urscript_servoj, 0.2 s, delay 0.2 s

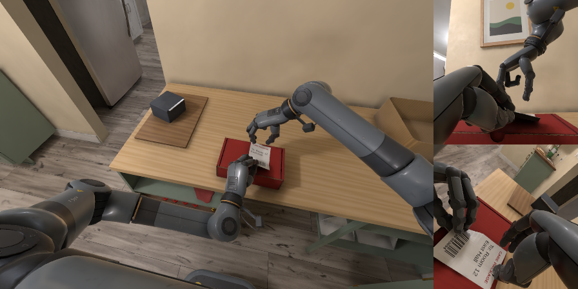R joints 51 42 -46 94 88 -70 -38, 579 -49 920, -1 0 -100, 5 100 0, 31, tips 17 23 124, 26 70 125, 6 71 124, -13 40 67. L joints 32 35 -88 100 -67 -79 148, 486 -35 896, 80 -44 -41, -57 -35 -74, 0, tips 16 -40 123, 24 -51 125, 6 -54 125, -13 -42 57. Torso joints 658. Base. Head 12 50. Camera 126 17 1408, 63 13 -77, 21 -98 0
servoj([0.8873, 0.7391, -0.7951, 1.6396, 1.5391, -1.2297, -0.6700]) # right
rq_move(172) # right
set_thumb([0.017, 0.023, 0.124]) # right
set_index([0.026, 0.070, 0.125]) # right
set_middle([0.006, 0.071, 0.124]) # right
set_ring([-0.013, 0.040, 0.067]) # right
servoj([0.5622, 0.6164, -1.5388, 1.7375, -1.1757, -1.3801, 2.5746]) # left
rq_move(255) # left
set_thumb([0.016, -0.040, 0.123]) # left
set_index([0.024, -0.051, 0.125]) # left
set_middle([0.006, -0.054, 0.125]) # left
set_ring([-0.013, -0.042, 0.057]) # left
set_torso([0.658])
set_base([0.000, 0.000, 0.0000])
set_head([0.2071, 0.8731])

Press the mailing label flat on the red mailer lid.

servoj([0.8172, 0.7475, -0.7498, 1.6406, 1.5844, -1.1739, -0.7489]) # right
set_index([0.026, 0.071, 0.124]) # right
servoj([0.5625, 0.6140, -1.5387, 1.7355, -1.1741, -1.3794, 2.5739]) # left
set_thumb([0.017, -0.046, 0.121]) # left
set_index([0.024, -0.049, 0.123]) # left
set_middle([0.006, -0.050, 0.123]) # left
set_base([0.000, 0.000, -0.0001])
